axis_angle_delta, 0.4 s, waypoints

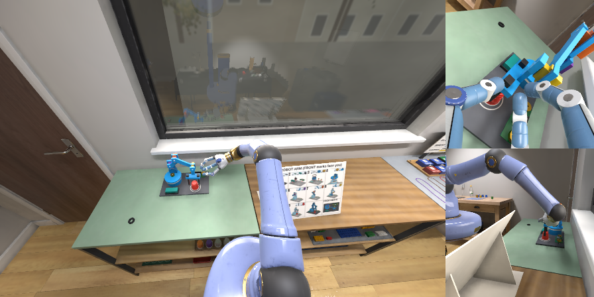R 597 212 956, -17 91 -37, 97 23 12, 16, tips 0 -30 147, 13 8 147, -2 1 143. Base. Camera 24 145 1623, 74 -6 -66, -8 -100 0

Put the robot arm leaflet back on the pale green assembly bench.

position: 0.0 -2.9 1.4; rotation: -0.94 0.33 -0.01 2.1; gripper: 5.3; thumb: 0.0 -0.6 0.0; index: 1.9 1.1 0.0; middle: -3.0 1.7 0.4
base: 0.0 0.0 0.0
